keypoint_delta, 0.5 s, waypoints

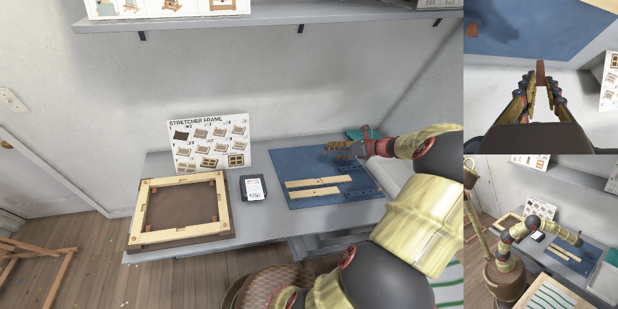R 485 633 607, -42 65 63, -87 -9 -48, 19. Base. Camera 1616, 0 75 66, 100 0 0

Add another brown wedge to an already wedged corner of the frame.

R306475507468550391511551398 B500500500
